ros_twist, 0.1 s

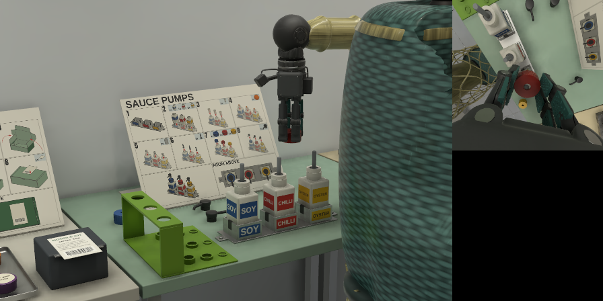R 565 -54 221, 0 0 -100, 75 -66 0, 42. Camera -858 918 660, 84 -47 -27, -49 -87 -1

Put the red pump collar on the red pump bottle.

twist: {linear: {x: -0.033, y: 0.182, z: -0.028}, angular: {x: 0.02, y: 0.00, z: 0.59}}
gripper: {position: 0.033}
